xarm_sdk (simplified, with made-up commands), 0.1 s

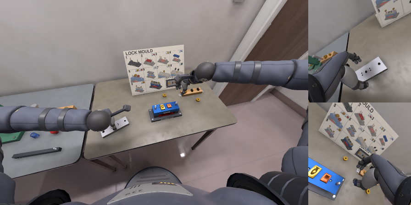R 554 -193 141, 1 0 -100, 98 18 1, 37, tips 15 21 124, 24 72 126, 7 73 125, -10 40 65, -21 39 59. L 410 200 65, 0 0 -100, -88 -48 0, 70, tips 15 -4 124, 24 -89 126, 7 -89 126, -10 -40 66, -22 -39 60. Camera 126 -6 565, 63 -5 -77, -7 -100 0
right.set_servo_cartesian([553.8, -192.7, 141.1, 179.5, 0.2, 100.2])
right.set_gripper_position(325)
right.move_thumb(15.3, 20.9, 124.3)
right.move_index(24.1, 72.3, 125.7)
right.move_middle(6.8, 72.8, 125.2)
right.move_ring(-10.0, 40.0, 65.5)
right.move_little(-21.0, 38.7, 59.4)
left.set_servo_cartesian([409.5, 200.0, 65.4, 179.8, -0.1, -61.5])
left.set_gripper_position(621)
left.move_thumb(15.3, -4.0, 124.4)
left.move_index(24.1, -88.9, 125.7)
left.move_middle(6.7, -89.5, 125.6)
left.move_ring(-10.0, -39.9, 65.8)
left.move_little(-21.7, -39.2, 59.7)

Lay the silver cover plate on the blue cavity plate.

right.set_servo_cartesian([585.2, -230.1, 143.9, 179.9, 0.1, 99.6])
right.move_thumb(15.3, 21.0, 124.3)
right.move_index(24.0, 72.4, 125.6)
right.move_middle(6.8, 73.1, 125.0)
right.move_ring(-10.0, 40.0, 66.4)
right.move_little(-20.6, 38.8, 59.4)
left.set_servo_cartesian([409.7, 200.3, 65.4, 179.8, -0.1, -61.5])
left.set_gripper_position(624)
left.move_thumb(15.4, -3.8, 124.4)
left.move_index(24.1, -89.1, 125.7)
left.move_middle(6.7, -89.7, 125.6)
left.move_ring(-10.0, -39.9, 66.0)
left.move_little(-20.9, -39.0, 59.3)
